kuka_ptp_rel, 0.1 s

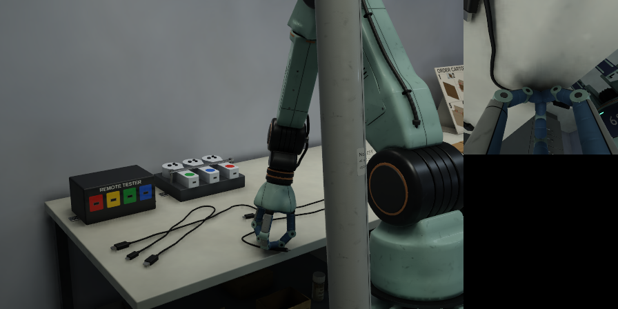R joints 8 22 132 30 26 140, 317 1 4, -5 21 -98, -100 -7 4, 0, tips 0 -4 134, 6 4 135, -6 3 133. Torso joints 258. Base. Camera -467 661 525, 78 -56 -29, -58 -82 1

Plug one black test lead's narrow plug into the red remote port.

PTP_REL {A1 -0.52, A2 -0.02, A3 0.04, A4 0.05, A5 -0.13, A6 0.45}
GRIP(35.6)
